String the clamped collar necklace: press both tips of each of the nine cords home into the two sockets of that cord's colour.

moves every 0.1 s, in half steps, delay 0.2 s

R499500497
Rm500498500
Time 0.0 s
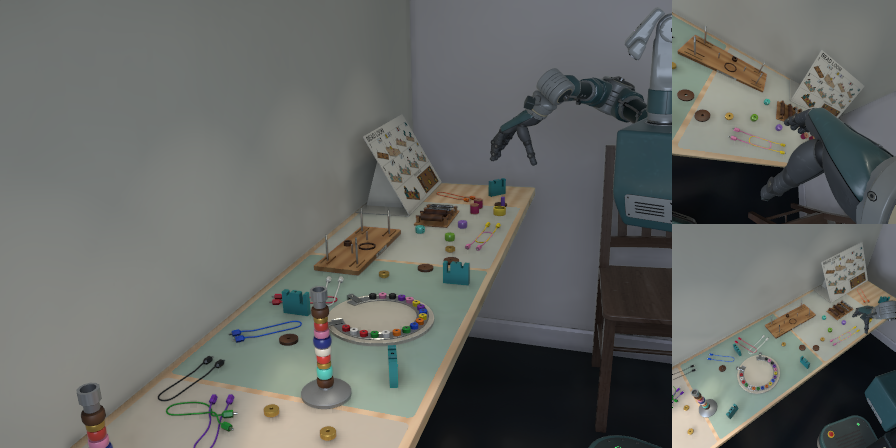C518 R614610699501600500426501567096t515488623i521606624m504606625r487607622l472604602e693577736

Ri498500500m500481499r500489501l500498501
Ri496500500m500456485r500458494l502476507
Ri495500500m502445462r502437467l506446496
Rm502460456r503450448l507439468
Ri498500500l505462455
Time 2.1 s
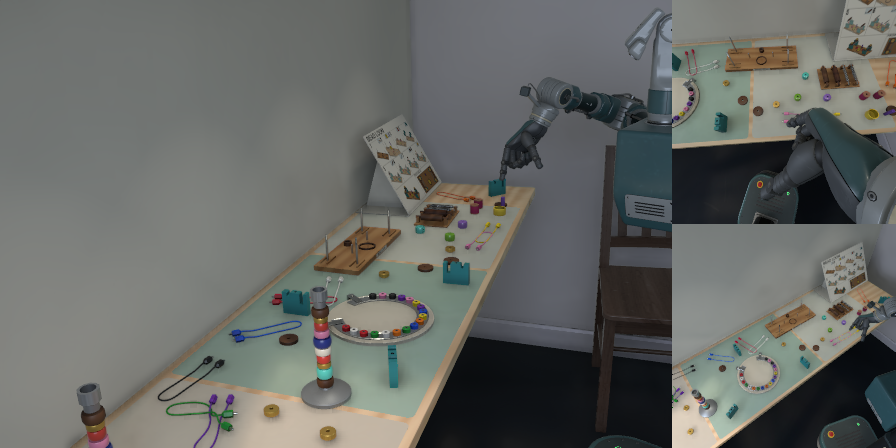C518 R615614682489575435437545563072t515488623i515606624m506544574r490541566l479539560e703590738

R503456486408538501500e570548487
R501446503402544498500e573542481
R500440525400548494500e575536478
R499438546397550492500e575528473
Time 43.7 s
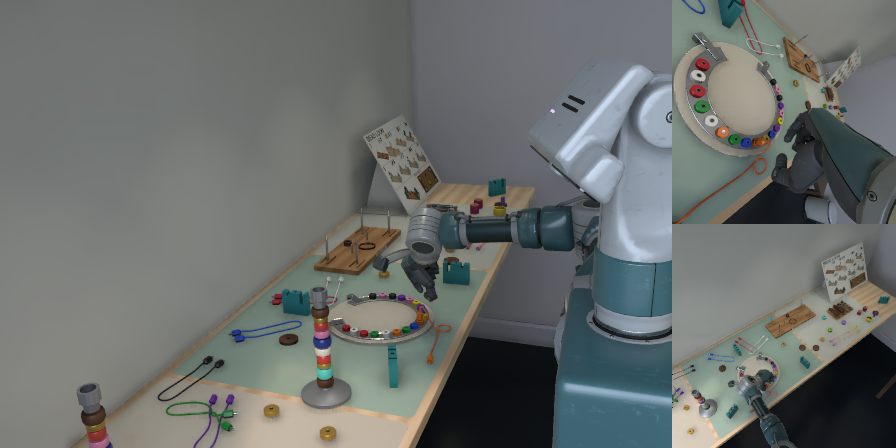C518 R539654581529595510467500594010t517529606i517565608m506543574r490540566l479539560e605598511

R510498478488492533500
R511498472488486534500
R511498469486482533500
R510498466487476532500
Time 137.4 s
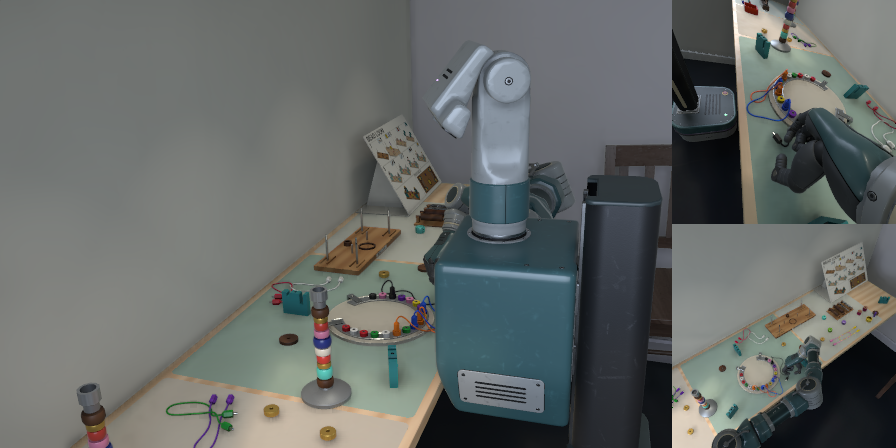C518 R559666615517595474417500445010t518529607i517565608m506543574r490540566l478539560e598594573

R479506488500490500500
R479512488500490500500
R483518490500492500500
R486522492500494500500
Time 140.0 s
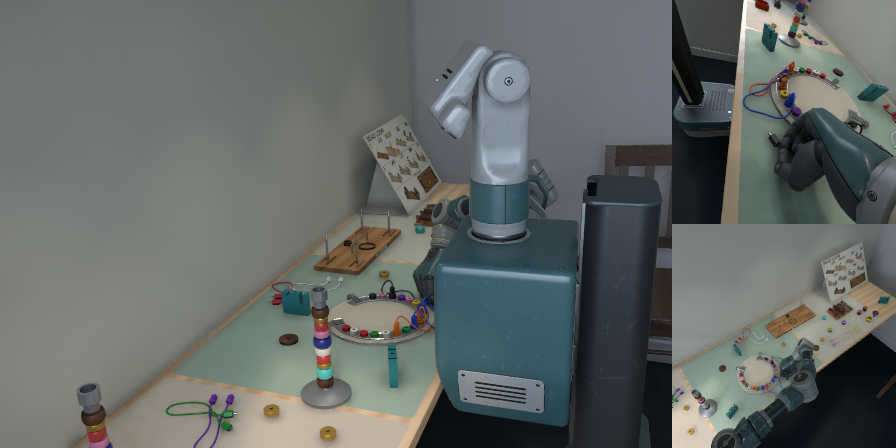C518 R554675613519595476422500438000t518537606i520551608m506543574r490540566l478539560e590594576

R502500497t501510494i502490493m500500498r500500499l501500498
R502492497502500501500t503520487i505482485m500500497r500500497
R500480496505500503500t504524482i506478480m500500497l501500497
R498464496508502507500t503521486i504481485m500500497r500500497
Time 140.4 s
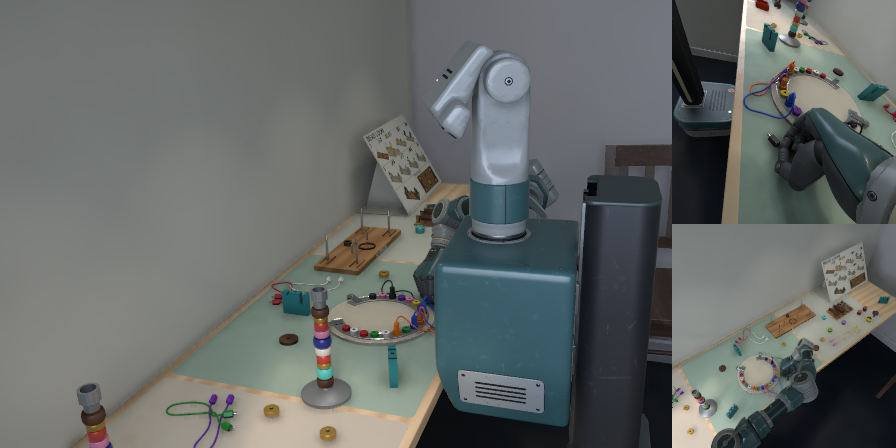C518 R554675613519595476422500438000t518539605i520549607m506543573r490540565l479539559e590594576

R494454499511502509500t502517490i503485489m500500497r500500497l501501497
R486450504517504514500t502513493i503488492m500500497e542510478
R475450507524508518500t501512493i502489492m500500497r500500497l500500498
R460456514533512523500m500500497l500500498
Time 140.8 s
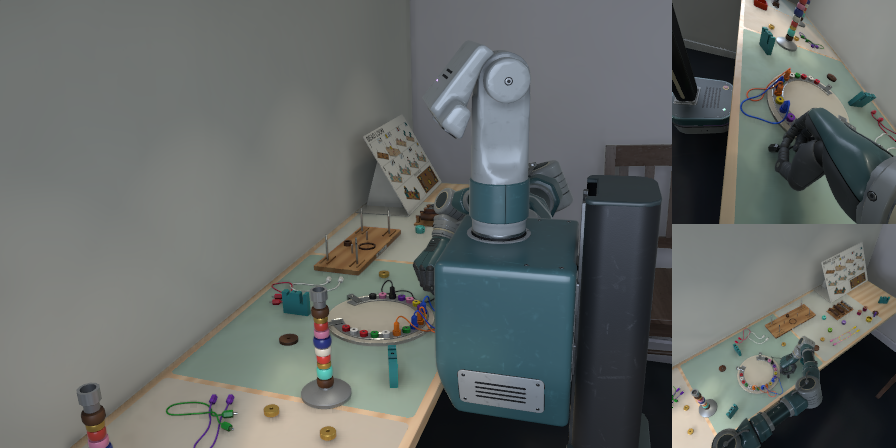C518 R553668614514597482421500438000t518539606i520549607m506543569r490540561l479540555e597594573

R444462521540514527500m500500497r500501497l500500498
R428470530546516528500t502515491i503486490m500500497l500501498
R416476535550518530500t502517489i503484487r500501498
R410480537552520530500t503520487i504482485m500501498r500501498l500501499
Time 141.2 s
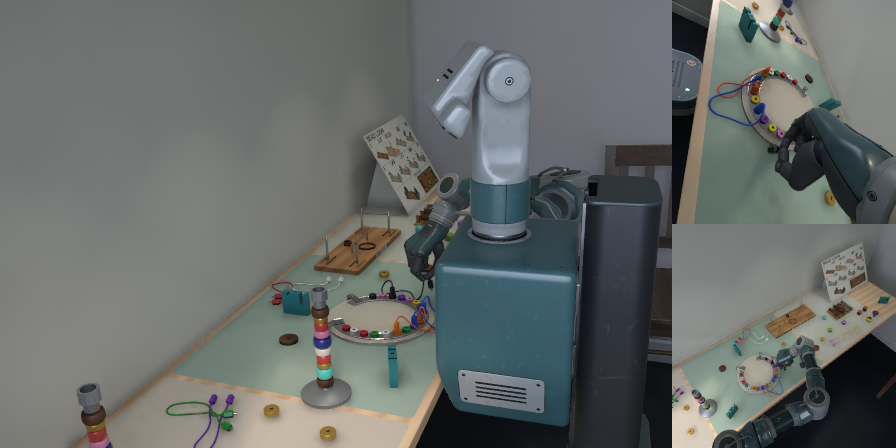C518 R543660619496600506416500446000t518539606i520549607m506543565r490541558l479540553e607597567

R410482537553520528500t504522485i505480483l500501499
R417486529552520525500t504524483i505479481m500501499r499501499
R426490518550518521500t504525481i506478479r499502499
R445498499541514516500
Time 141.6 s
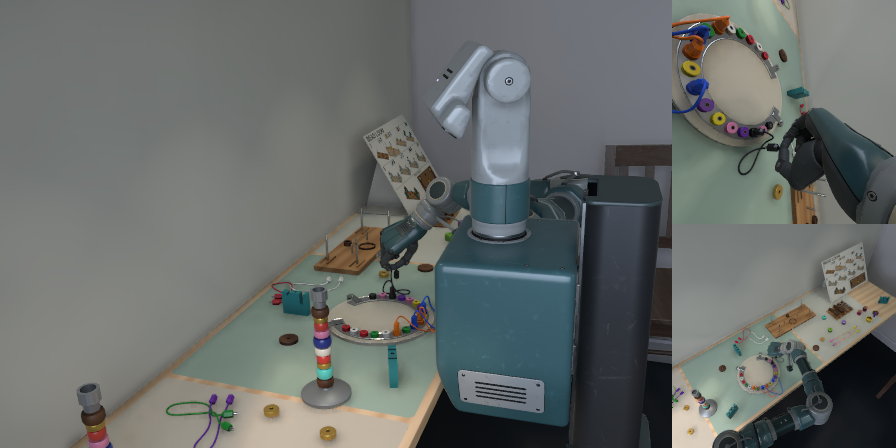C518 R523655628481588542409500458000t518540606i520549607m506544563r490542556l478541551e611598565

R460504482534512512500e504492498
R476508470525508509500e507490495
R485508462515504506500t504521484i505480483l500501499e507488495
R496508463508502502500t503517488i504483487m500501498r500501498e507488495
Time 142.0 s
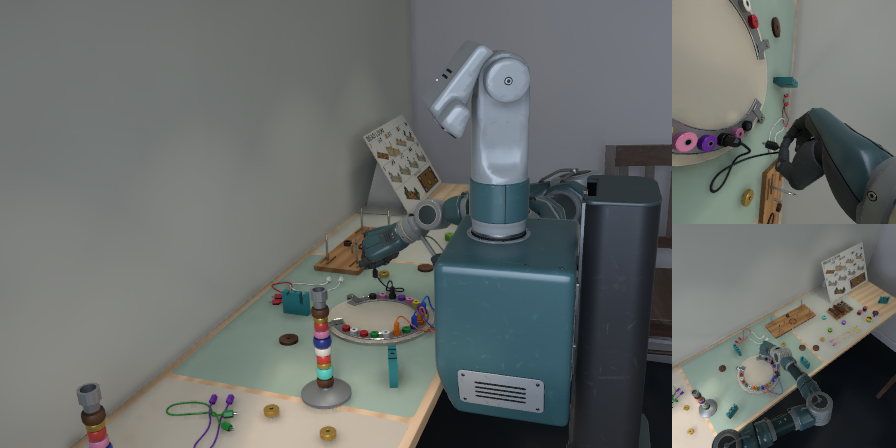C518 R513655628477571567405500467000t518540606i519549607m506545563r490543556l478542551e612596564

R497508469t502513492i503487491l500501499e507494495
R498506478t502512493i503488492m500501499r500500499e505502496
Rm500500501r500500501
Ri503488491l501499501
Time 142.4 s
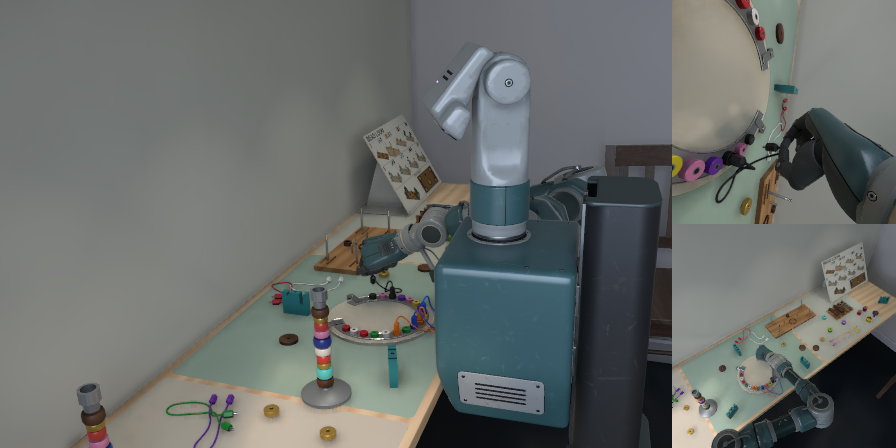C518 R512656623477567571405500469000t518540606i519549608m506546561r490544554l478543550e614594563

Rr500500501
hold
hold
hold
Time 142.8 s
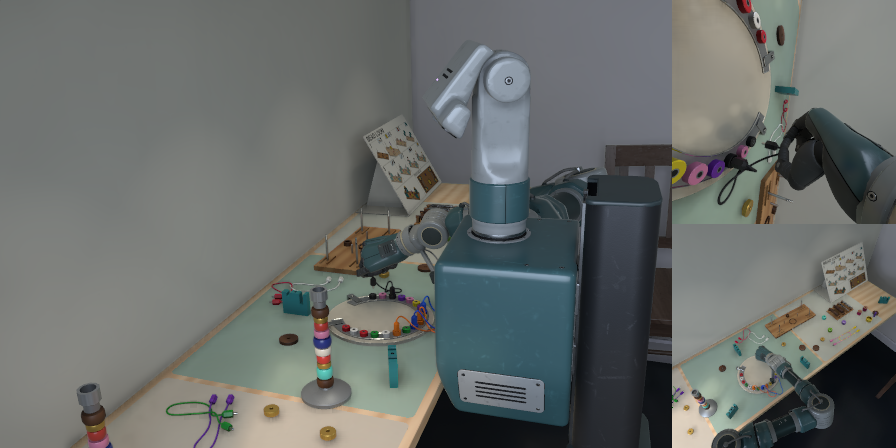C518 R512657622477567571405500469000t518539606i519549608m506546562r490544556l478542551e614595562

hold
hold
R498500496
hold
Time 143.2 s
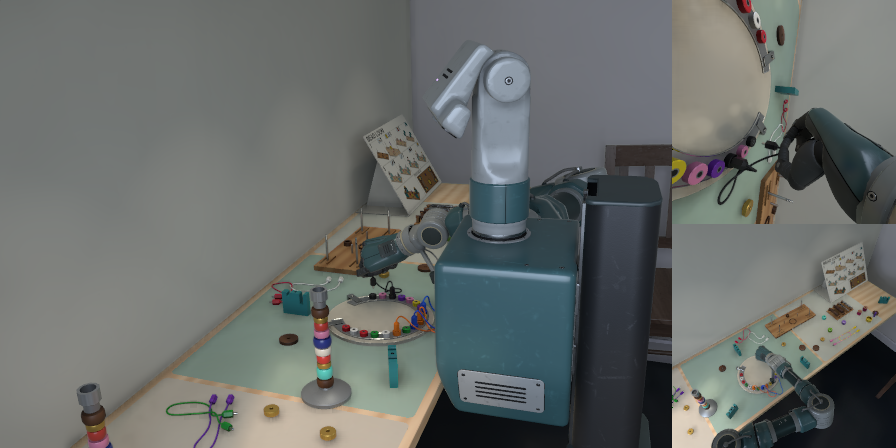C518 R512657622477567571405500469000t518539606i519549608m506546562r490543556l478542551e614595562

hold
hold
hold
hold
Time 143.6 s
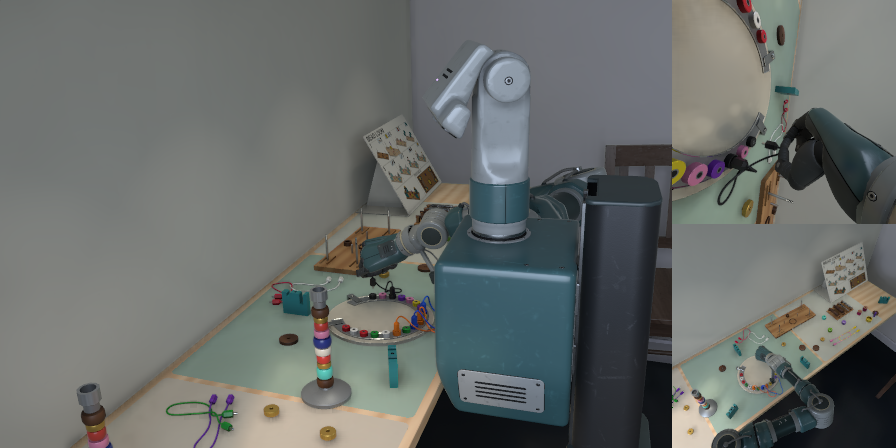C518 R512657622477567571405500469000t518539606i519549608m506546562r490543556l478542551e614595563

R497508498
R496516502
R496516502
R498512499
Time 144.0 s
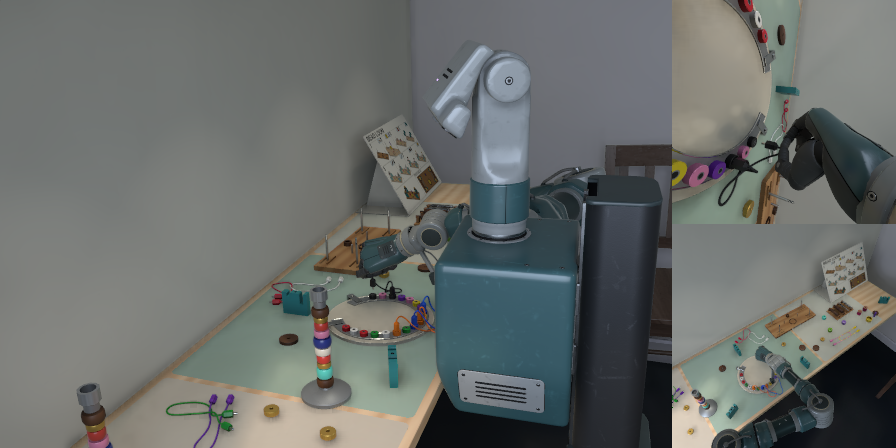C518 R512658622477567571405500469000t518539606i519549608m506546562r490543556l478542551e614595563

R498508496
R498506496
R498506496
R498508496
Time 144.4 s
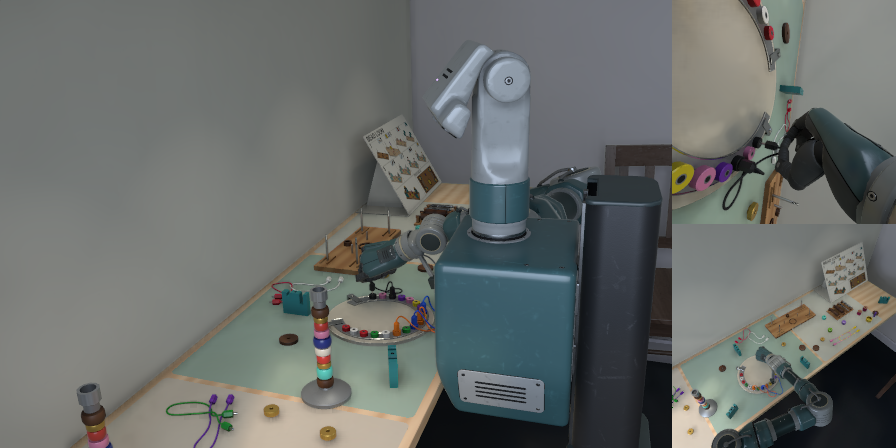C518 R511660623477567571405500469000t518539606i519549608m506546562r490543556l478542551e613595564

R499512497
R502516497
R502518497t502514491i503487490
R502516497500500500500t502516489i503485488
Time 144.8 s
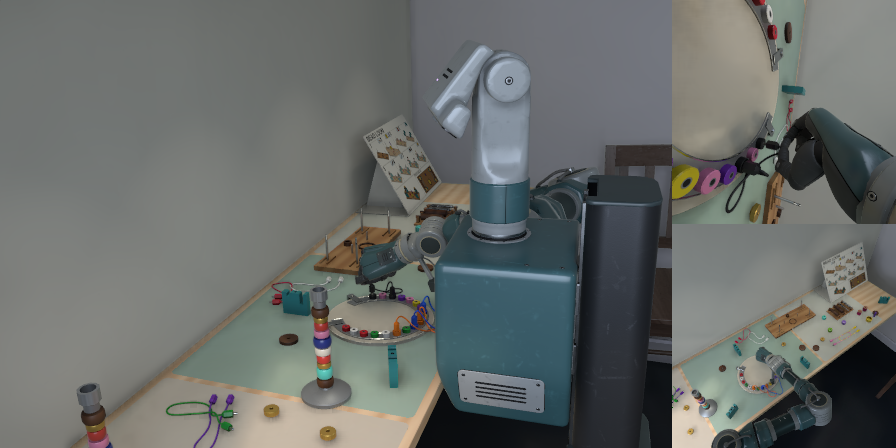C518 R511662623477567571405500469000t518540606i519549608m506546562r490543556l478542551e612596564

R503514499t503519488i504483486
Rt503521486i505481484
Rt504523484i505479482
Rt504525481i506478480
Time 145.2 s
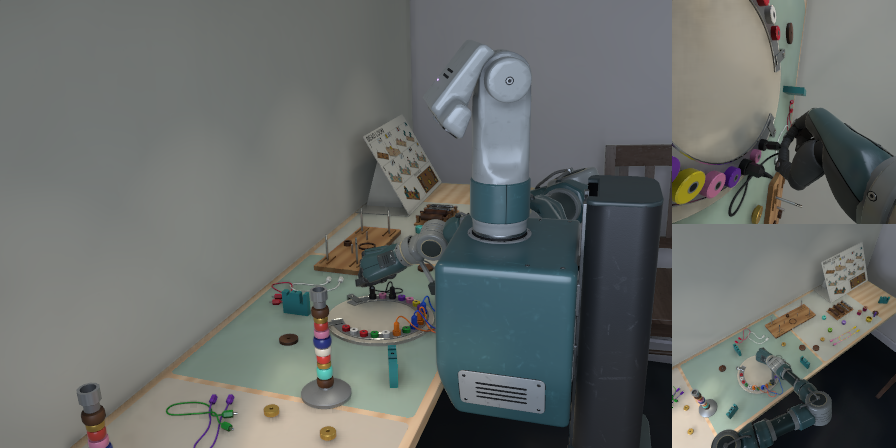C518 R511663623476566571405499468000t518540606i520549607m506546562r490543556l478542551e612596565

hold
R503512502
R503512506t504524482
hold
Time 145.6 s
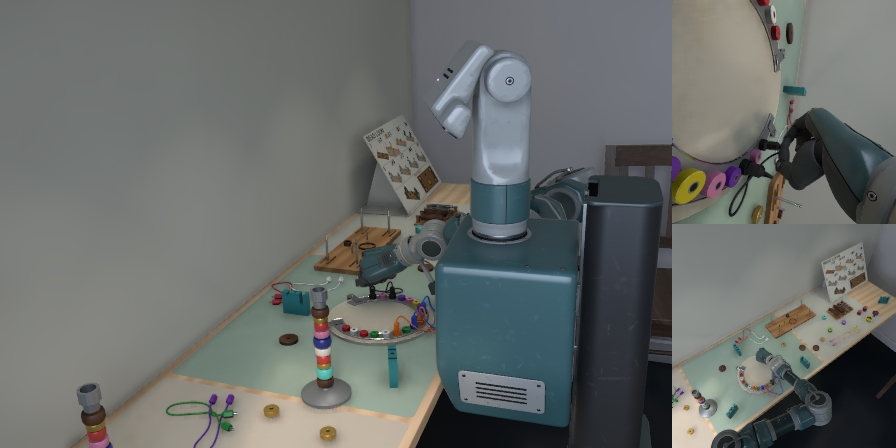C518 R511663623476567571405499468000t518540606i520549607m506546562r490543556l478542551e611596565

R503510502
hold
hold
R505510498
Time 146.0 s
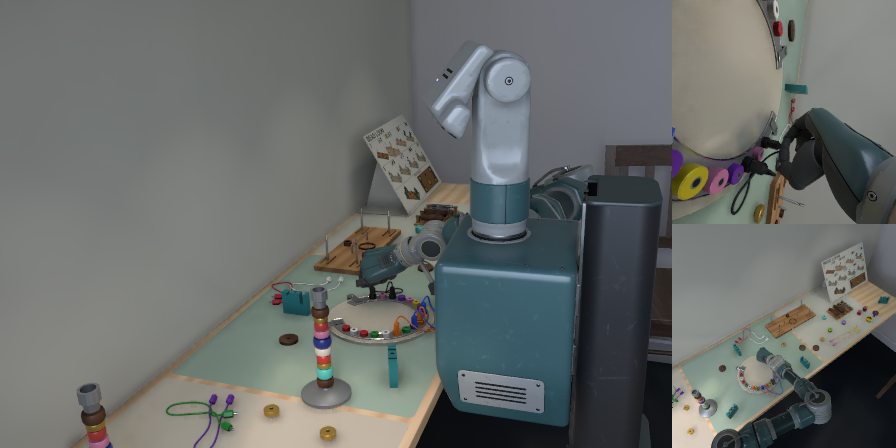C518 R511664624476567571405500468000t518540606i520549607m506546562r490543556l478542551e611595565

R507512499
R507516499
R507518499
R505512498
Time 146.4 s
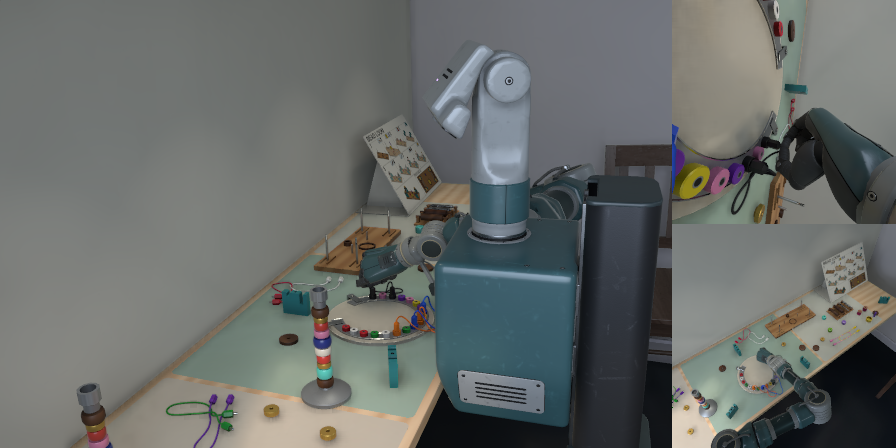C518 R511664624476566571405499468000t518540606i520549607m506546562r490543556l478542551e611594565

R504506498e500502500
R499498493e504502498
R497490489e505508496
R496488491e505508496
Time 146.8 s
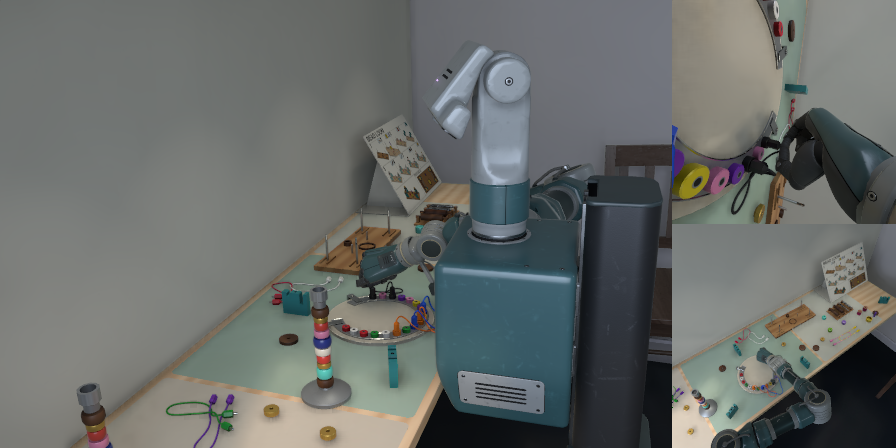C518 R511664624476567570405500468000t518540606i520549607m506546562r490543556l478542551e611594565

Rt504523483i505479482
R498496495t503519487i504482486r500500499l500500499
Rt503517489i504484488
Rt503517488i504483487
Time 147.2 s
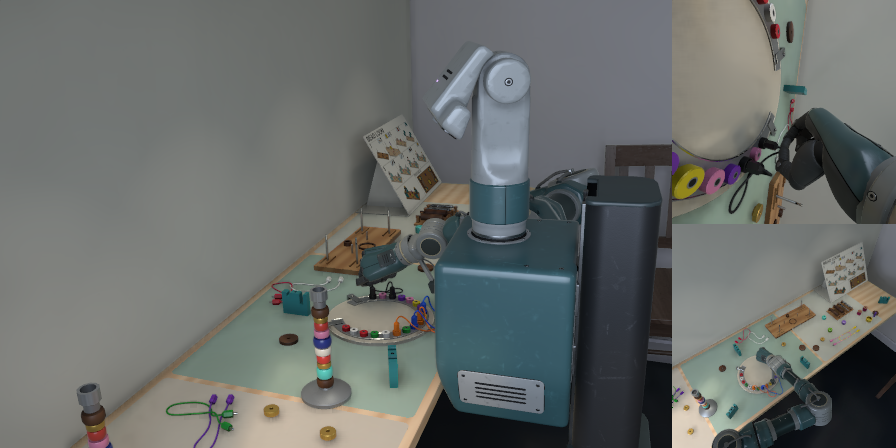C518 R511663623477567571405500469000t518540606i520549607m506546562r490543556l478542551e612596564

Rt502511493i502490492m500500502r500499502l500499501
R500500496t501499498i500505498m500498507r500498506l501499503
Rt500489501i498515500m500497509r500497508l501497507
R500498496t500488502i497516501m500501507r500499506l501498506
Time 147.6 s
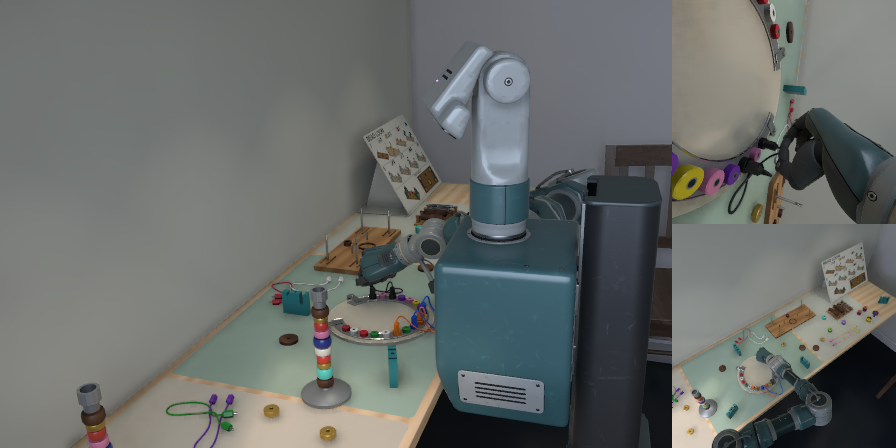C518 R511663623476567571405500469000t517539606i520551607m507545565r490542557l478541551e612596564

R499490497t500488502i498513501m500501504
R497482494t500496500i499504501m500500502r500500502
R491476483497496498500m500499503r500500502l500500502
R484474472492490498500t500501499i500499500r500500502
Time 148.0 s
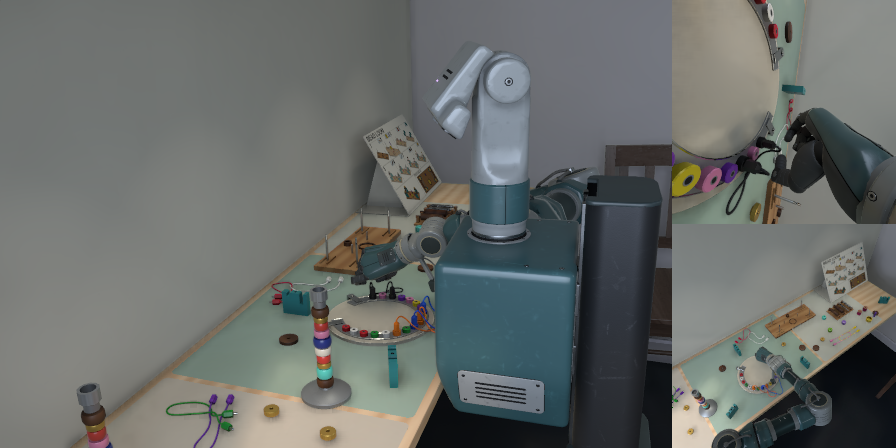C518 R511661624477567571405500469013t518527608i517567607m507545572r490541563l479539557e612596564

R472474456487482495500r500500502
R459476438483476493500l501500501
R447482419480470491500
R438490407477466487500
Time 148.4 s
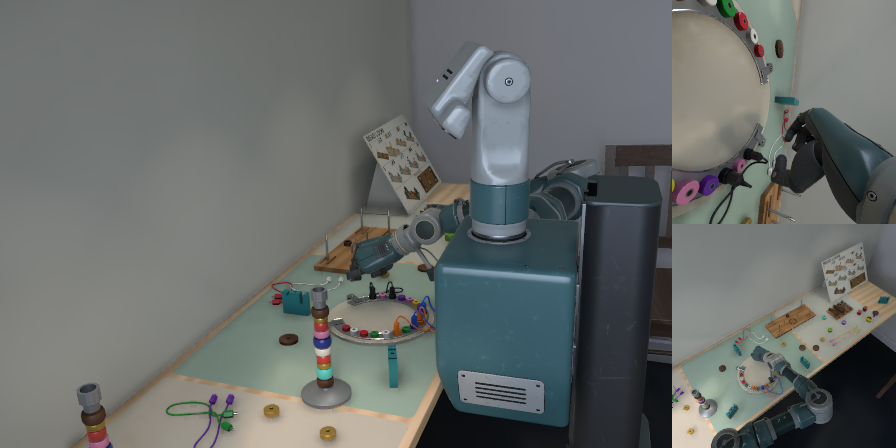C518 R507657617472572564408500460012t518528606i517566608m507544574r490541566l478539559e611592565

R431498399477464484500e454512529
R428502395477464484500
R431502394479466484500
R431502394482468483500
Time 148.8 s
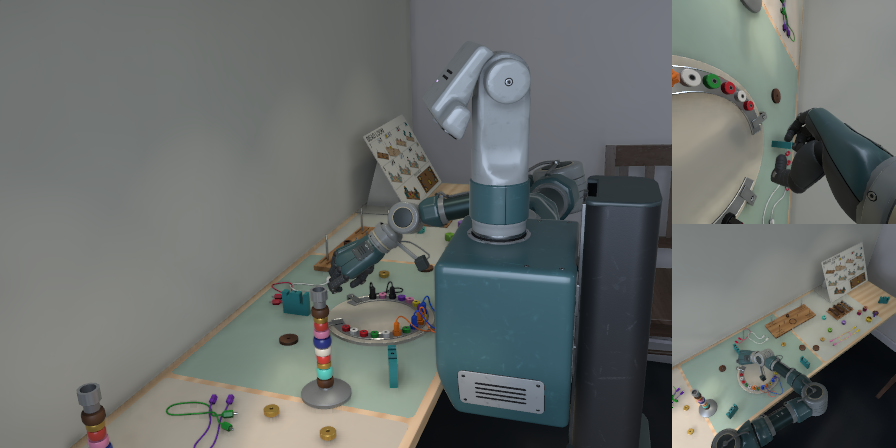C518 R494656597467583544421500439012t518528606i517566608m507544574r490541566l479539559e605593569

R431502394484470484500
R431504394484472484500
R432504393485472482500
R432502393488472481500
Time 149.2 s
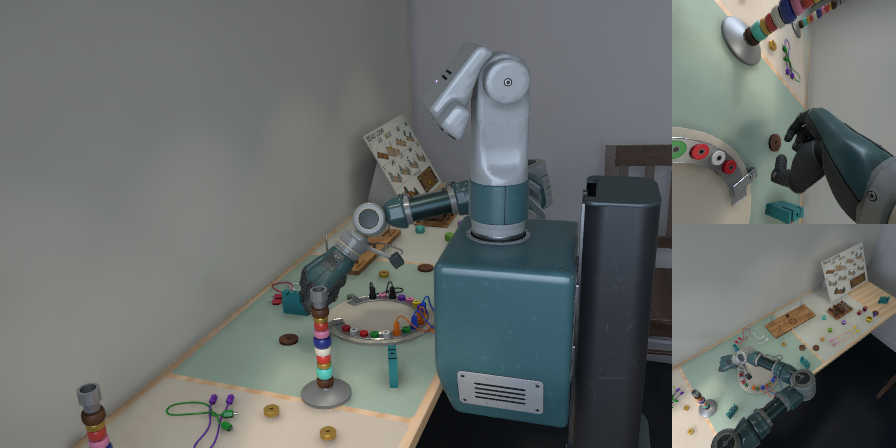C518 R480657575470592525436500423012t518528606i517566608m507544574r490541566l479539559e589593577

R431502394489472482500e383494519
R431502394489472482500e375492510
R431502394488470480500e367494500
R433504391490468476500e360500487
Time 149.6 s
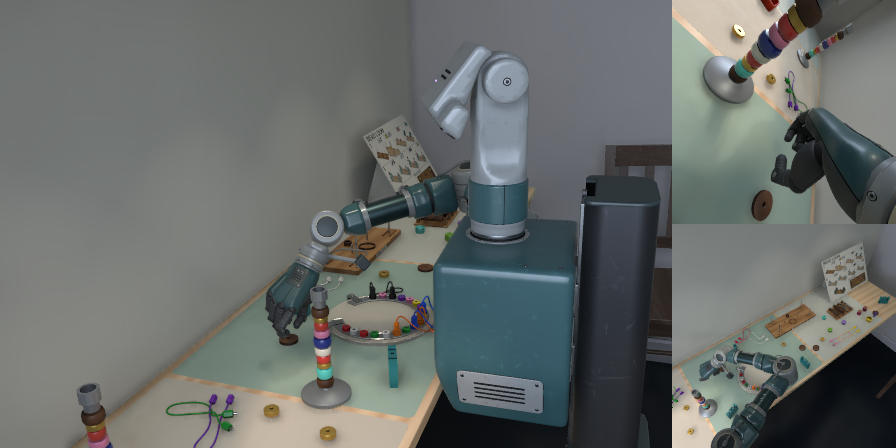C518 R465658550480597510456500410012t518528606i517566608m507544574r490541566l479539559e560592582

R432502393491466474500e355502473
R434504394491464474500e353508458
R439510401494466474500e359512445
R446516409496468475500e369516435
